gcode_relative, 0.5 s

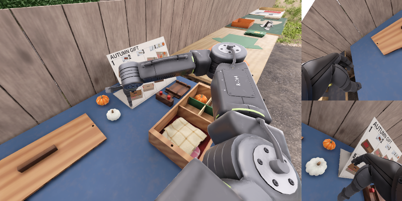R 510 -253 127, 3 -3 -100, 92 -39 4, 81, tips 12 -10 103, 20 89 104, 5 89 105, -9 34 55, -18 32 50. L 282 458 191, 0 0 -100, -92 -40 0, 44, tips 13 -11 105, 17 -67 105, 3 -68 105, -11 -68 102, -24 -70 92. Base. Head -40 43. Camera 115 -53 507, 56 -47 -68, -64 -76 0

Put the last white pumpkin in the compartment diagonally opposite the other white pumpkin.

T1 G91 G1 X32.7 Y58.2 Z-32.1 A0.2 B-0.2 C0.9 S80.6
T2 G91 G1 X0.1 Y0.4 Z-0.2 A0.0 B0.0 C0.0 S44.6
